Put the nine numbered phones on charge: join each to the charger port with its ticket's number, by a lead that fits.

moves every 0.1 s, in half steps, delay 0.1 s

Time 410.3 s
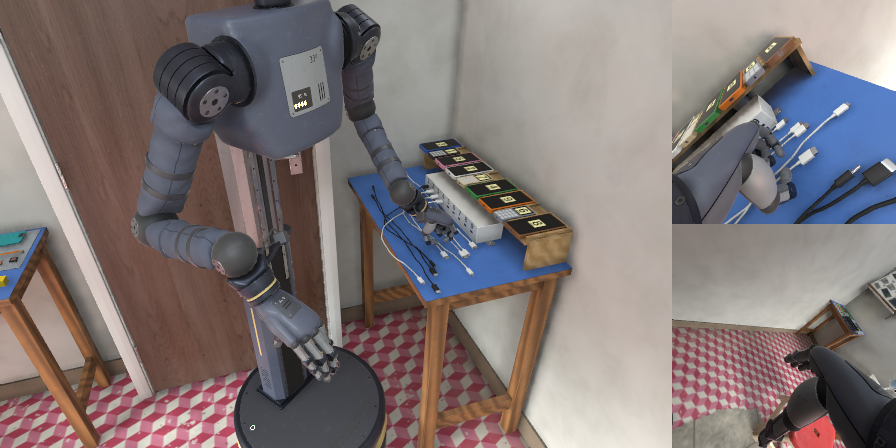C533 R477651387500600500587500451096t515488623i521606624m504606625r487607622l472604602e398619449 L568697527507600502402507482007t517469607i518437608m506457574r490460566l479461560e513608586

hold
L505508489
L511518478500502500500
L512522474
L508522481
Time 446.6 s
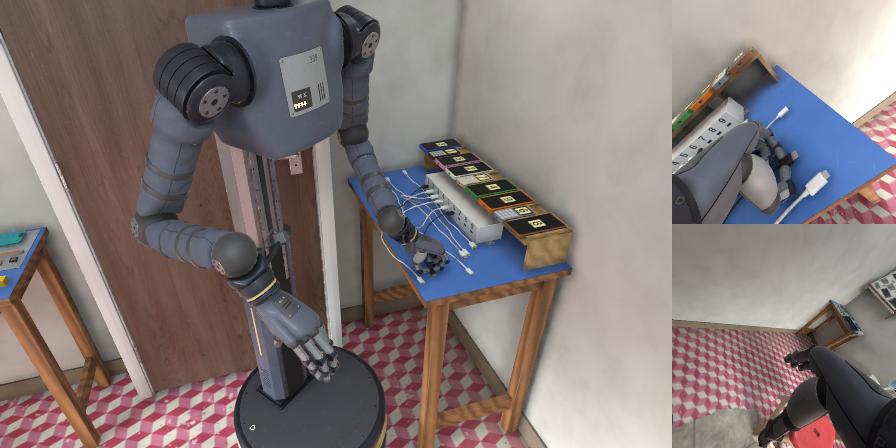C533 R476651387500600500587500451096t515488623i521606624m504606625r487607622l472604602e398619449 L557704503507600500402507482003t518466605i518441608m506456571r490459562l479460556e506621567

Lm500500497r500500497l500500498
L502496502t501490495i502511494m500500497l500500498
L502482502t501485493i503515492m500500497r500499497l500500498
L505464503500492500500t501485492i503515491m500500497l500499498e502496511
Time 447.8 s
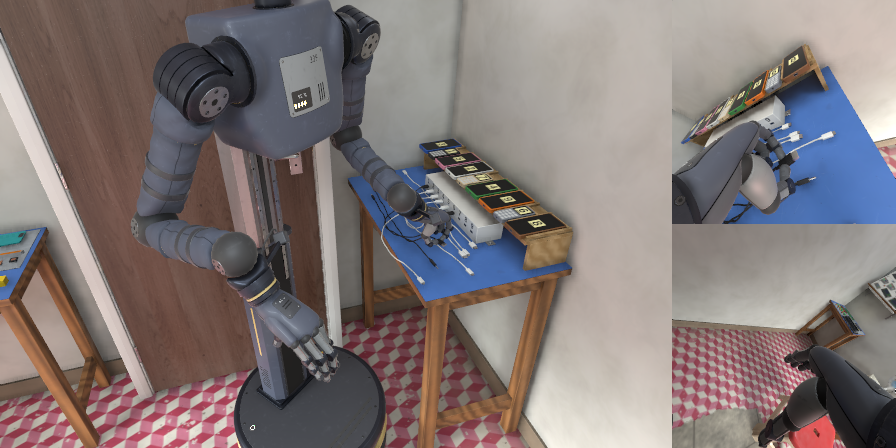C533 R476651387500600500587500451096t515488623i521606624m504606625r487607622l472604602e398619449 L563682510510599504418511443002t518465605i518442608m507455563r490457556l478458551e501622564

L543490548501462496500e514508483
L542496550500462498500
L539498554501462496500
L532500558501462496500
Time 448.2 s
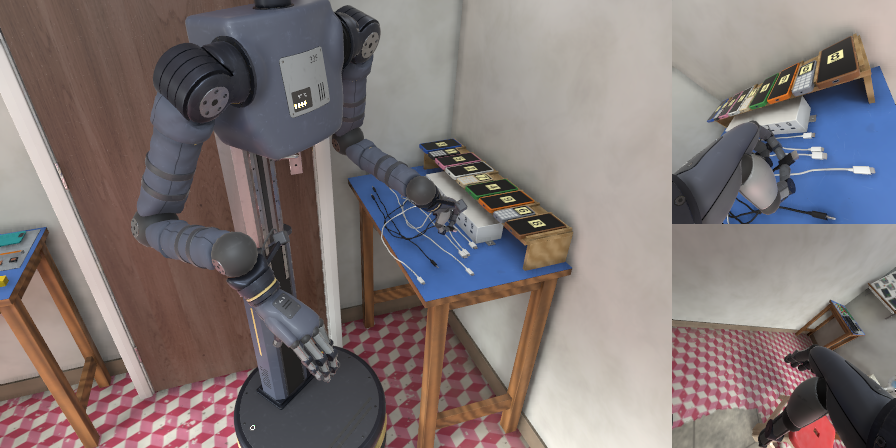C533 R476651387500600500587500451096t515488623i521606624m504606625r487607622l472604602e398620449 L573679521510599508440512421002t518465605i518442608m507455563r490457556l478458551e503624560

L525502563501462496500
L519500564501462496500
L512500564501462496500e505500497
L504502566501462496500
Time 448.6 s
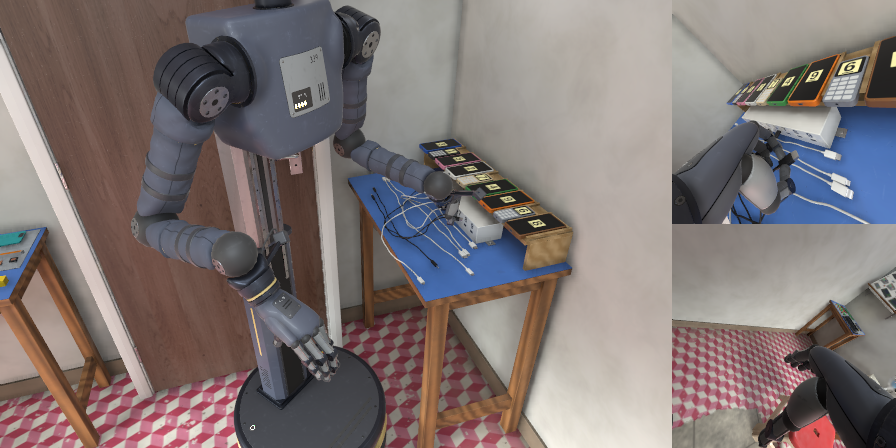C533 R476651387500600500587500451096t515488623i521606624m504606625r487607622l472604602e398619449 L578679535510599511465514407002t518465605i518442608m507455563r490457556l478458551e503624559

L499506567503462497500
L496516565502462498500
L498528557501462496500
L498542547501462496500
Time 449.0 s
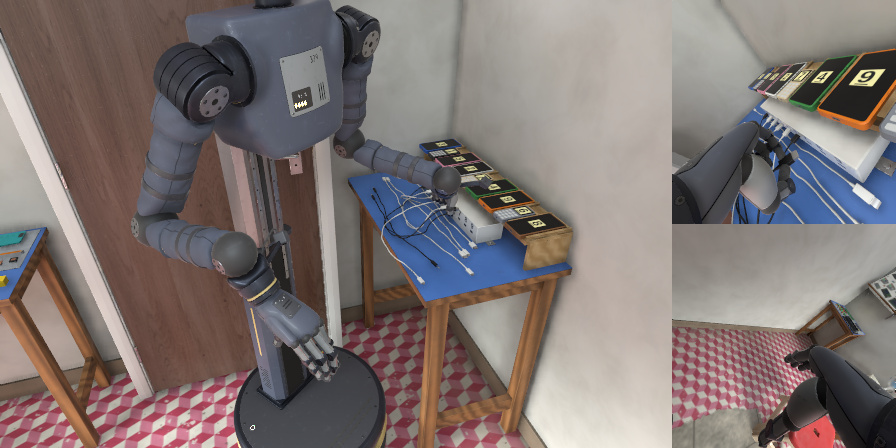C533 R477651387500600500587500451096t515488623i521606624m504606625r487607622l472604602e398619449 L578681547509599514489515402002t518465605i518442608m507455563r490457556l478458551e503624558

L499554533501462496500
L502558521500466498500
L503554515500474498500e528508475
L506544511500484498500
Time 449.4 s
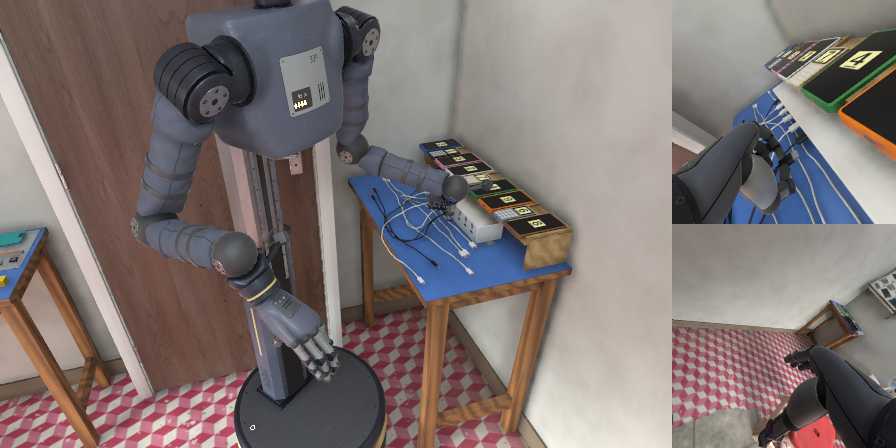C533 R477651387500600500587500451096t515488623i521606624m504606625r487607622l472604602e398619449 L578693556507598517519515403002t518465605i518442608m507455563r490457556l478458551e507627550

L510528510
L511514506
L507506504
hold
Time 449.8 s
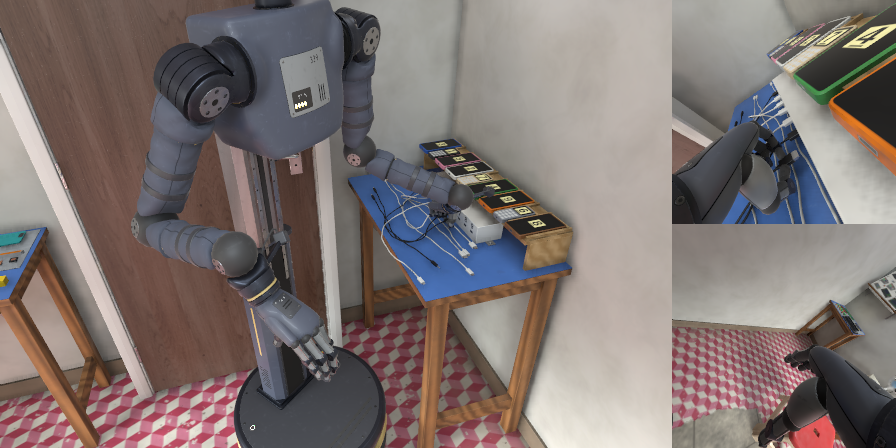C533 R477651387500600500587500451096t515488623i521606624m504606625r487607622l472604602e398620449 L579698557507598517523515404002t518465605i518442608m507455563r490457556l478458551e511627549

L502500500
hold
Lt501485492
hold
L506500501499502504500
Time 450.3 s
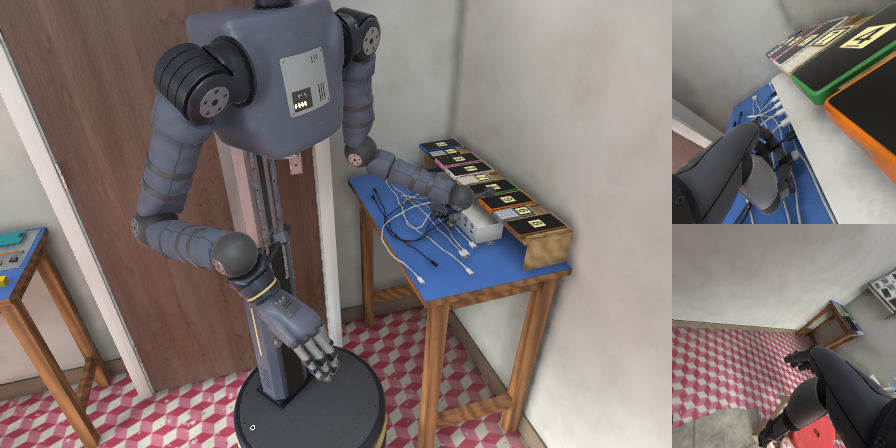C533 R477651387500600500587500451096t515488623i521606624m504606625r487607622l472604602e398620449 L580698557507598517523515404002t518465605i518442608m507455563r490457556l478458551e511627549

L517498506499506512500
L523498507499508514500
L518500504
L512500503499500504500
